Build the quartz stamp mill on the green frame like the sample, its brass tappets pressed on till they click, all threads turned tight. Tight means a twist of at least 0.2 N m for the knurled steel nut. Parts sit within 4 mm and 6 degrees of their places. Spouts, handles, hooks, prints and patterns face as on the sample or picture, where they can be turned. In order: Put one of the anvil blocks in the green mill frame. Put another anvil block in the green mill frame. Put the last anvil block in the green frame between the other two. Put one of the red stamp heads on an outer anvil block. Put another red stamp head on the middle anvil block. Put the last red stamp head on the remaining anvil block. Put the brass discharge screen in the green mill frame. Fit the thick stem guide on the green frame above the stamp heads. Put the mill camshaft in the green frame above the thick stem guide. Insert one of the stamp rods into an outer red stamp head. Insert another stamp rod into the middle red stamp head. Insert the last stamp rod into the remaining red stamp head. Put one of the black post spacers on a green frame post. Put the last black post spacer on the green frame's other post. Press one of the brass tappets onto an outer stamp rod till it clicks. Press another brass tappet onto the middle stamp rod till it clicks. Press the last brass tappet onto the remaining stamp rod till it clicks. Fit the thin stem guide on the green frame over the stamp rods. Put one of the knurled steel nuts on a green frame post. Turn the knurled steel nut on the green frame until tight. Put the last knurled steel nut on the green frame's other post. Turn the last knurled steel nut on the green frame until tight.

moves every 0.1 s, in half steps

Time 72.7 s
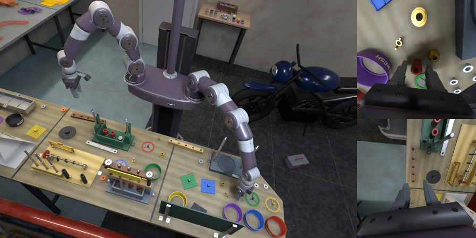C550 R387719464502600501502501400035e430612485 L622776354510599491570500571048e591675406

hold
L498500502498500500460
L498500502498500500460
L500500502500500500461
hold
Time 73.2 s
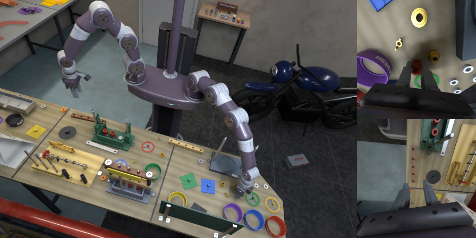C550 R387719464502600501502501400035e430612485 L621776354510599490570500571027e591675406

L500498502
L495484503
L485468506
L461458516
R497504504 L435456526
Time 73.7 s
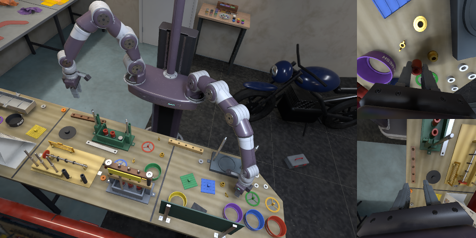C550 R387719464501600501502501400035e430612485 L617771356510599490570500571027e588667407

L416456533500498500500
L407460536
L401464537500498500500
L399468537
L399470537502498502500
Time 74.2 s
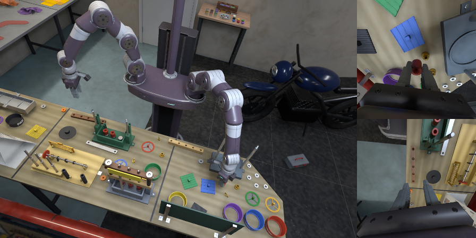C550 R387719464502600501502501400035e430612485 L592760365512599489569500572027e574648410

L399470537502496502500
L397472536
L397474534500498502500
L397476534500496502500
L395478534502494502500
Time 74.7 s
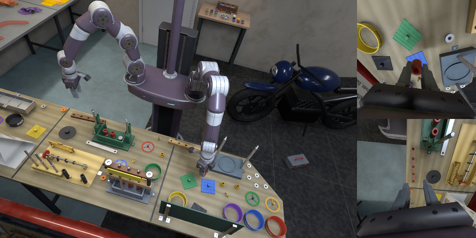C550 R387719464502600501502501400035e430612485 L567753373512599490567500574027e556636415

Re502500500 L395480534e434470518
L396482532502496502500
L396484530502494502500
L396484530502492502500
L394486528502492502500
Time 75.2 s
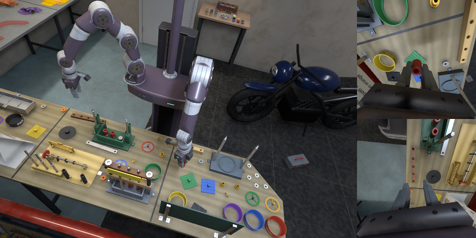C550 R387719464502600501502501400035e430612485 L536747383512599491563499578027e538631422

L393488526502492502500
L391490525502490502500
L391492523501490504500
L391496521501490504500
L393498522501490504500
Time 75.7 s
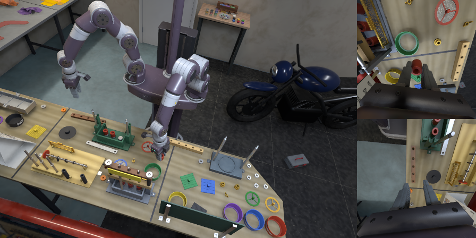C550 R387719464502600501502501400035e430612485 L506744390511599494556499583027e522632427

L389498521501488504500
L392500519501486504500
L392504519501486504500
L391506523501488504500
L393508526501488506500
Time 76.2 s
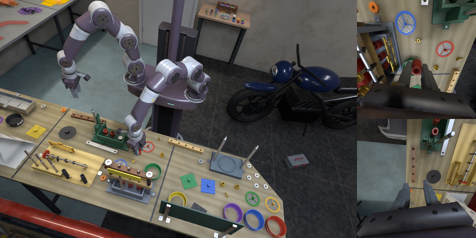C550 R387719464502600501502501400035e430612485 L476744395510599496546499589027e506639431

L392510528501488506500
L395514538501490504500
L401516549502492502500
L421518564500498502500
L439522581498504500500
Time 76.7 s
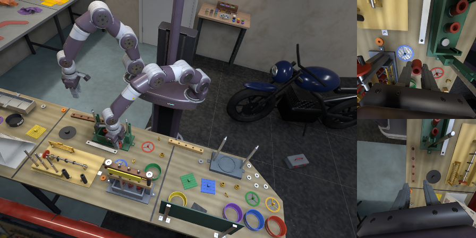C550 R387719464502600501502501400035e430612485 L449748408508600498539499592027e492650438

L465526594498510498500
L488532599499516496500
L504544588497516495500
L513554571499512496500
L513552545501506496500
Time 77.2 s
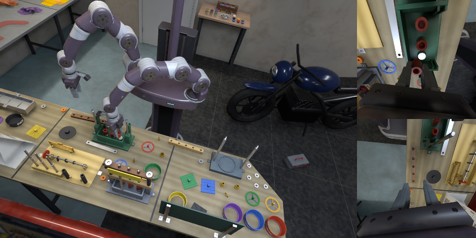C550 R387719464502600501502501400035e430612485 L445759431512599494550499587027e485654451

L507540519
L505524507
hold
hold
hold
hold
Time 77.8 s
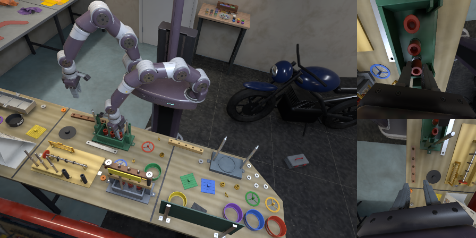C550 R387719464502600501502501400035e430612485 L446764434513599494550499587027e483657452

hold
L502500500
L504500501
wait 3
L502508500498500500500
L502514502498500502500
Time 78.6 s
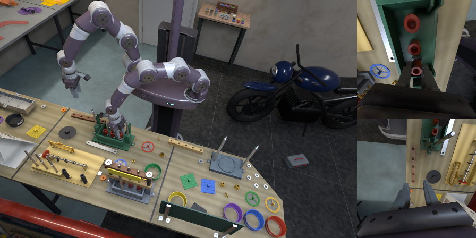C550 R387719464502600501502501400035e430612485 L446765433513599494550499587027e483658452

L502516502
L502512500
L502506500
hold
hold
R502502500500492500500 L502502502500500500510
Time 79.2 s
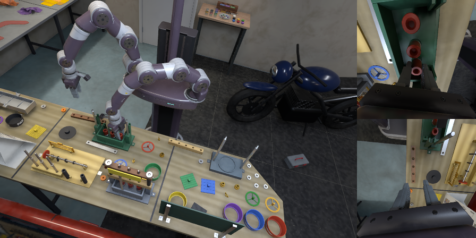C550 R387719464502600501502501400035e430612485 L446767433512599493550500587027e483659452

R502502498500482498500 L502500502500500500508
R501506494500474498500 L502482500
R500508490500468498500 L500466498
R496512485500464498500 L498468489
R495514481500462498500 L494472477500498502500
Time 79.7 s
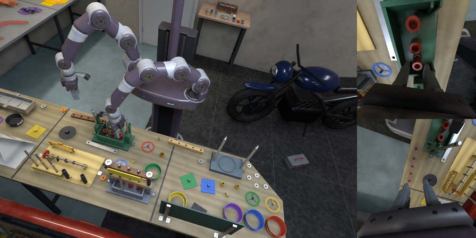C550 R386721462503600502527501404035e427614482 L446762432512599493550500587035e484655451

R495516479501462496500 L491476454502496502500
R494516477501462496500 L490476434503496505500
R494518475502462498500 L498474421503496507500
R494520475502464498500 L511472421503496507500
R492520474500464498500 L529470432503498507500
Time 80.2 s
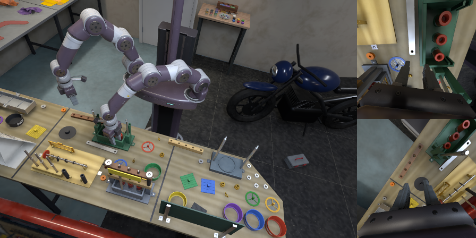C550 R384726455506600505560501420035e422618476 L444754414508600496547500588035e488654441

R492518474500462498500 L549472449501500504500
R494518477502462498500 L572474465501502504500
R494520477502464498500 L589478478502504502500
R492520474502464498500 L597482487
R490518474502462498500 L601484492500502500500
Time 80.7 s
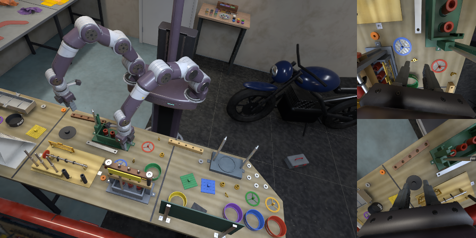C550 R381731447506599510584500446035e418624470 L464747404504600498548500587035e501641435

R492518474502462500500 L604486494498502498500
R492518476502464500500 L604488498499502496500
R492518476502464500500 L604490498499502494500
R492518476502462500500 L604490498497502493500
R492518476502462500500 L604490498497500493500
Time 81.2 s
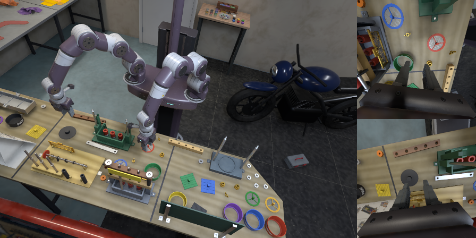C550 R378736440503599514598500480035e415630463 L492743402506600496550500587035e516630434

R492518476502462500488 L604492498497500491500
R492518476502464500500 L598494497497500491500
R492518474502464500500 L587494498497500493500
R490518476504462501500 L567496498497500493500
R490518476504462501500 L545498499
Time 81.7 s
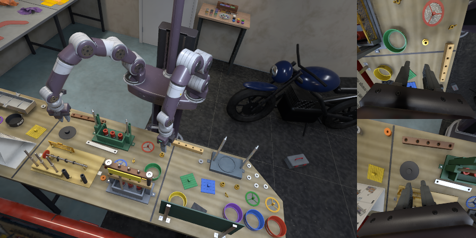C550 R375741433498599517599499516023e413636457 L516741401511599493550500587035e528625435

R490520474502462502500 L522500499
R490520474502462502500
R490518472502464502500
R490518472502464502500 L502502502
R490520472502462502500
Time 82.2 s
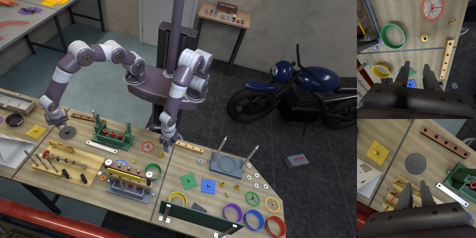C550 R372746426491598517587499550023e413642452 L519741401512599493550500587035e529625435

R490520472502462502500
R490520474502464502500
R490520474501462504500
R490520474501462504500
R492520476501464504500
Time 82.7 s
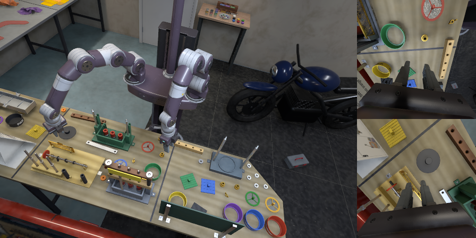C550 R368752418483597515562499578023e413649447 L519741401512599493550500587035e529625435

R494520477501464504500
R493520479502462502500
R494518485500464502500
R496518489499468504500
R499512494499476504500
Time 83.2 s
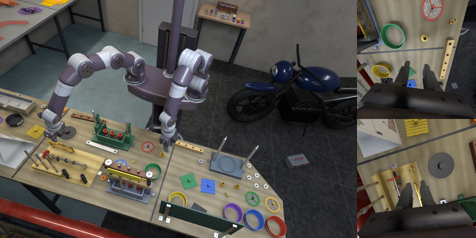C550 R366757412476597509533499595023e412653445 L519741401512599493550500587035e529625435

R501508496500484502500
hold
R502502500500498500500
hold
hold
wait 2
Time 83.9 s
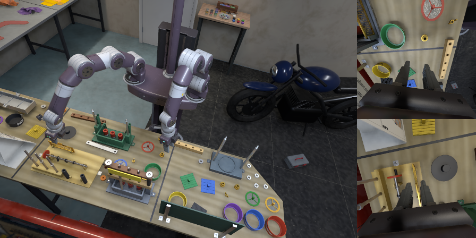C550 R366758412475597507525499597023e412653445 L519741401512599493550500587035e529625435

R504498503
hold
R504498501
hold
hold
hold
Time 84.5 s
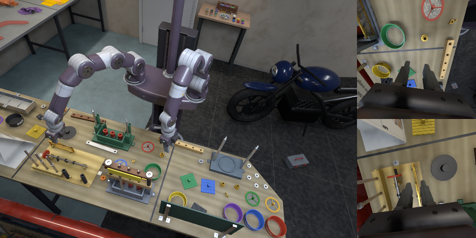C550 R366758412475597507525499597023e413653445 L519741401512599493550500587035e529625435

R504518499
R505534495498500500500
R503536496
R502532500
R502522500
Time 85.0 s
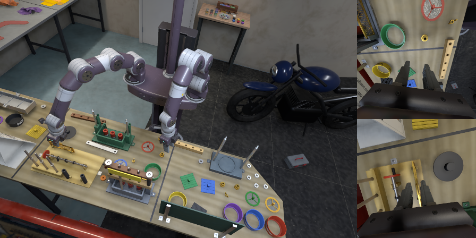C550 R367765411476597507525500597023e412658443 L519741401512599493550500587035e529625435

R502514500
hold
hold
hold
R502500502500500502476
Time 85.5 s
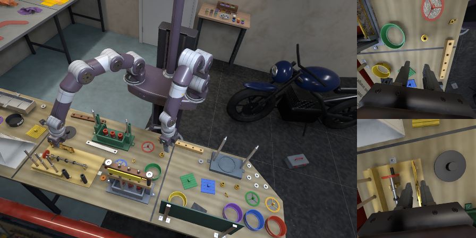C550 R367767411476597506525500597023e411660443 L519741401512599493550500587035e529625435

hold
hold
hold
R504490501
R504472501
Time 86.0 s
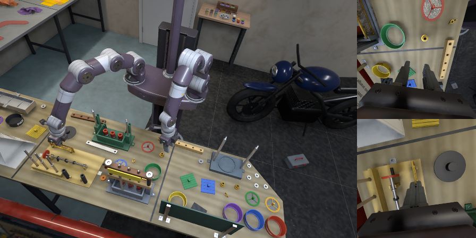C550 R367766411475597506525500597004e412659443 L518741401512599493550500587035e529625435

R512460502
R526458504
R548460506
R570458505500500498500
R584456507500498498500
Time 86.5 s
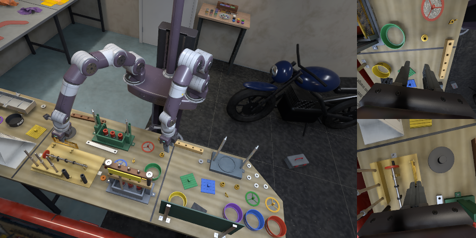C550 R376755412475597506525501597004e419647444 L519741401512599493550500587035e529625435

R592458508
R596460509
R597462511500498498500
R597464513
R597464515
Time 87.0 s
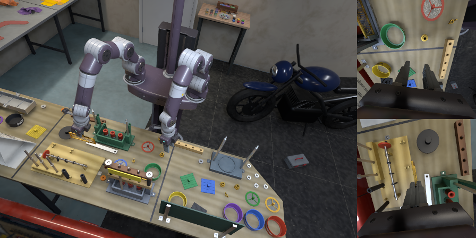C550 R402744414475597505524501597004e434632447 L519741401512599493550500587035e529625435

R596466519502500498500
R597472527
R589482538
R581494553500502500500e543470521 Le501498504
R568510568e533480519
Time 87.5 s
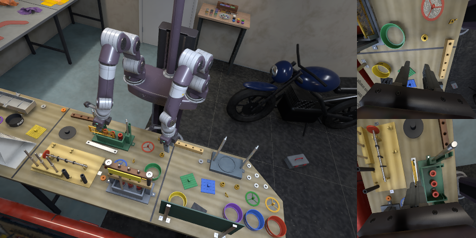C550 R426737423474596506524501597004e449622454 L519741401512599493550500587035e529625435

R556526580502502498500e525494524 Le496496497
R539536583e517504519
R528542579502502498500e510514516 Le500498498
R521540562
R512534540
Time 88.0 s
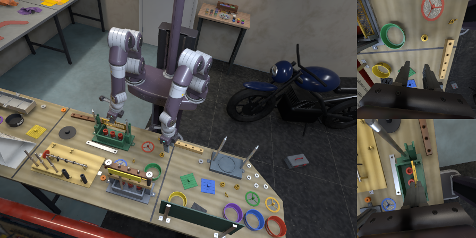C550 R436746443475596507525500597004e454624459 L519741401512599493550500587035e529624434

R505524521
R503512509
hold
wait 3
R500502502
hold
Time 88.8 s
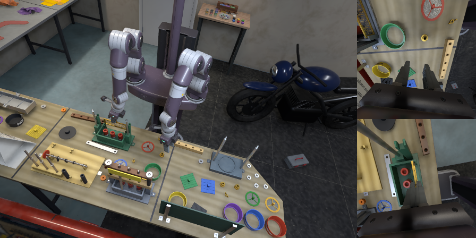C550 R437749445475597507525499597004e454627459 L519741401512599493550500587035e529624434

R500502502
R500502502
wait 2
R497510504
R495520505
R497524504
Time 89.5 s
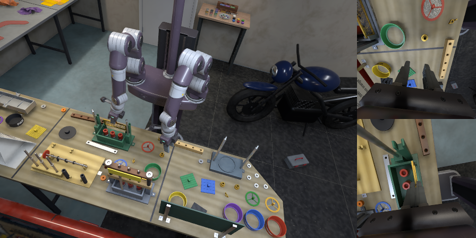C550 R436752446475597507525499597004e453629458 L519741401512599493550500587035e529624434

R500524502
R502528502
R502534502
R502536502
R500534502
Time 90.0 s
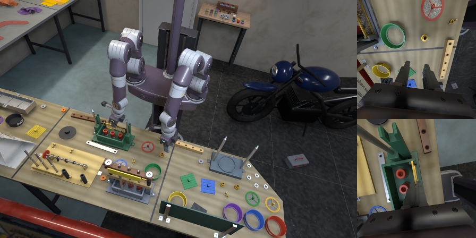C550 R436760446475596507525499597004e453637456 L519741401512599493550500587035e529624434

R500524500
R502516502
R502510502
hold
hold
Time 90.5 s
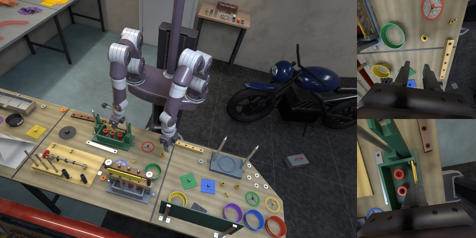C550 R436763446475596507525499597004e453640455 L519741401512599493550500587035e529624434

hold
R500502502
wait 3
R502502500500500500512 L507506507503498507500
R502498500 L514512516508496513500
R502482502 L529522533513494522500
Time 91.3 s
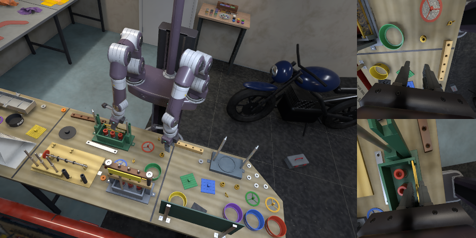C550 R436763446475596507525499597016e453640455 L520742403507600497549499587035e531624433

R499460504498500500500 L547532550516492529500
R490440511498502498500 L559540560514490528500
R480428521499502494500 L564546567514490528511
R466426533497504491500 L562552571512488526500
R451428543497506491500 L558556568509486522500
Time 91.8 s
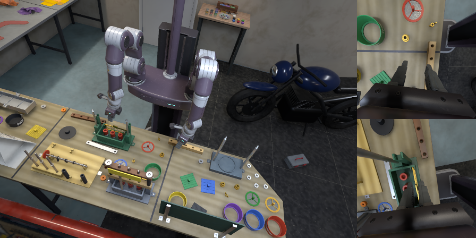C550 R431746450479598505527501596016e449623464 L535753418480597509540500592046e549631431

R440438549499506492500 L551560561506486513500
R431448552499504492500 L544564552505488509500
R425470553499502492500e454468549 L527554535503490507500
R418490556500500490500e448488546 L513540520501492506500
R421508552498496488500e438506535 L505520509
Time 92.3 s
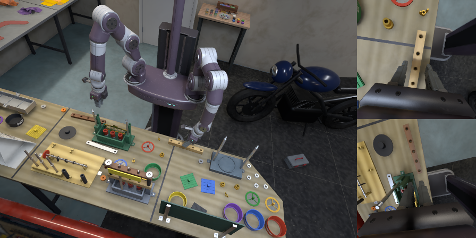C550 R412734463490599503530500596016e435612477 L546768429468594509529500596046e562646434

R428518547496494487500e437516528
R446518534498494488500e454518525
R468512521498496489500 L500504500
R486506510499498496500 L502504500502500500500
hold
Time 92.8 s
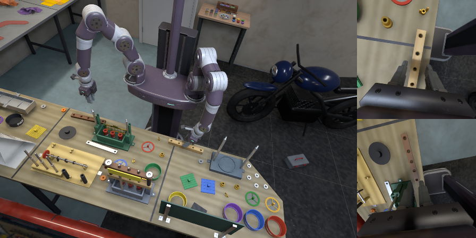C550 R400738471501600500525500597016e423616482 L546768429468594510529500596046e563647433

R502502502
R502502502500500500500 L500502500
hold
hold
hold
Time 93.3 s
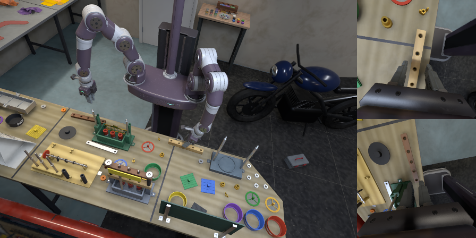C550 R400738471501600500525500597016e423616482 L546768429468594510529499596046e563647433

hold
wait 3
L502520498
L505536497
L504536499
L502530500498500498500
